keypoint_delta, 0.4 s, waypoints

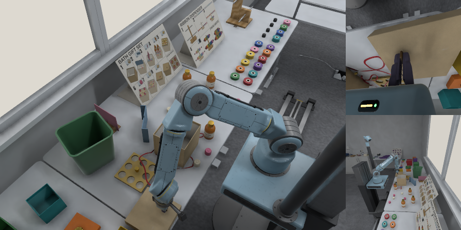R -28 1040 397, 0 100 -1, -50 -1 -87, 4. Base. Camera 1093, 0 76 65, 100 -1 0

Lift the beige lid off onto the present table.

R500502500498500496502500504
